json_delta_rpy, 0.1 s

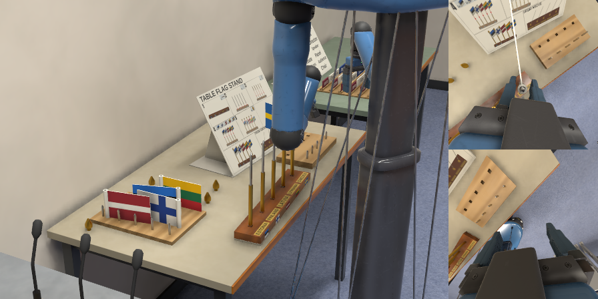R 518 -373 1033, 0 0 -100, 0 -100 0, 94. L 381 7 1007, 48 -6 -88, -17 -99 -3, 31. Base. Camera -1478 1220 1865, 82 -41 -40, -45 -89 -1

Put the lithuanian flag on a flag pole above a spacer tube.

{"left": {"position": {"x": 0.0, "y": -0.2, "z": 1.6}}}
